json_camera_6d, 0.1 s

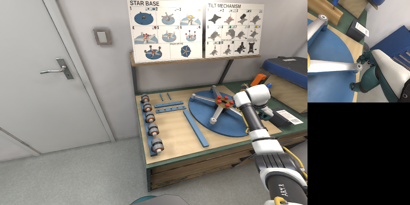R 586 92 645, -1 74 67, 100 -1 2, 66, tips 15 7 125, 23 86 126, 6 90 125, -10 41 66, -22 39 60. Base. Head -13 35. Camera 608, 2 -74 -67
{"arm": {"position": [0.586, 0.092, 0.645], "rotation": [-0.027, -0.670, 0.742, 1.000, -0.014, 0.024], "gripper": 0.066, "thumb": [0.015, 0.007, 0.125], "index": [0.023, 0.086, 0.126], "middle": [0.006, 0.090, 0.125], "ring": [-0.010, 0.041, 0.066], "little": [-0.022, 0.039, 0.060]}, "base": [0.000, 0.000, 0.000], "head": [-0.222, 0.614]}

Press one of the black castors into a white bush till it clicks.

{"arm": {"position": [0.534, 0.078, 0.651], "rotation": [-0.174, -0.661, 0.730, 0.985, -0.125, 0.122], "gripper": 0.066, "thumb": [0.015, 0.006, 0.125], "index": [0.023, 0.087, 0.126], "middle": [0.007, 0.088, 0.125], "ring": [-0.010, 0.041, 0.066], "little": [-0.021, 0.039, 0.060]}, "base": [0.000, 0.000, 0.000], "head": [-0.222, 0.614]}
